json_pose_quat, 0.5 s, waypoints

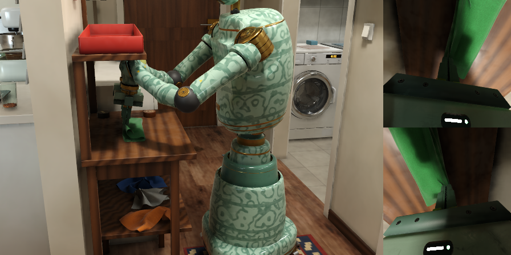R 553 -50 843, 16 1 -99, 99 1 16, 1. L 550 78 843, 16 -1 -99, -99 0 -16, 2. Base. Camera 572 1622 1324, -17 -93 -31, -98 18 0
{"right": {"position": [0.553, -0.050, 0.843], "rotation": [0.053, 0.703, 0.707, 0.059], "gripper": 0.001}, "left": {"position": [0.550, 0.078, 0.843], "rotation": [0.054, -0.706, 0.704, -0.058], "gripper": 0.002}, "base": [0.000, 0.000, 0.000]}

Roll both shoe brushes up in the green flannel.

{"right": {"position": [0.576, -0.050, 0.832], "rotation": [0.004, 0.705, 0.709, 0.010], "gripper": 0.000}, "left": {"position": [0.569, 0.078, 0.833], "rotation": [0.008, -0.708, 0.706, -0.010], "gripper": 0.001}}
